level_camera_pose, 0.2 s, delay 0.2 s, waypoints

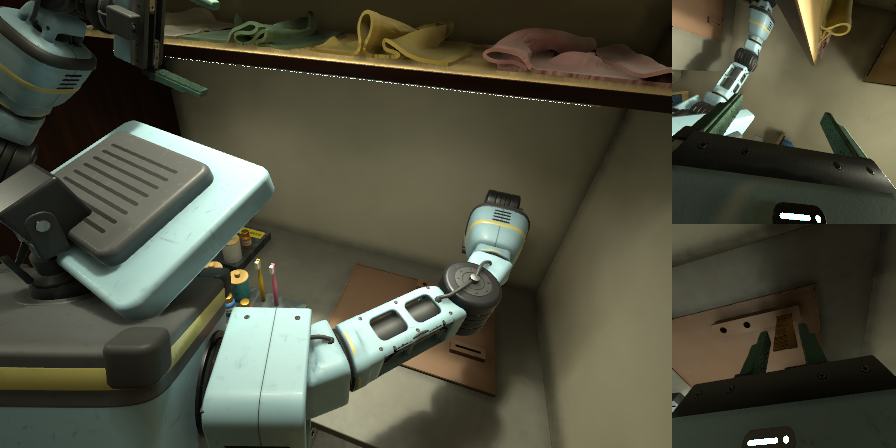R 390 622 683, 1 100 0, 94 -1 -35, 40. L -189 87 557, 92 32 -21, 31 -95 -4, 110. Base. Camera 734, 2 57 82, 100 -3 0
R597656421501600500594499465040 L453522389592532479531405496110 B500500500

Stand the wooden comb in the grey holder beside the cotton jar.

R597657421501600500594500466040 B500499500
